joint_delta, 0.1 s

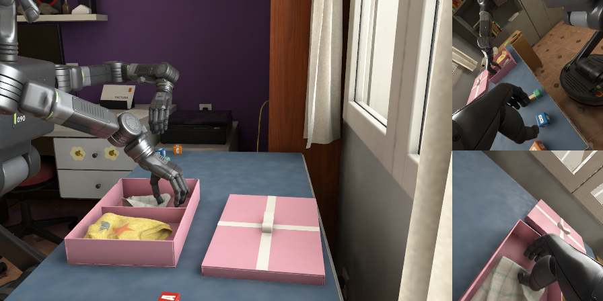R joints 112 33 -123 96 -121 45 -105, 600 -137 41, 0 0 -100, 99 13 0, 34, tips 15 22 124, 21 71 125, 4 71 126, -13 72 122, -28 74 109. L joints 97 81 -86 108 123 -74 -65, 398 317 125, 0 0 -100, -4 100 0, 50, tips 15 -15 124, 21 -79 125, 4 -79 125, -13 -80 122, -27 -82 109. Torso joints 184. Base. Camera 967 -1105 469, -20 94 -28, 98 21 -1

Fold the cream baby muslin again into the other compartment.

R496492502480511494487501t500500500i500500500m500500500r500500500l500501501 L500500500500500500500501t500500500i500500500m500500500r500500500l500500500 B500500500
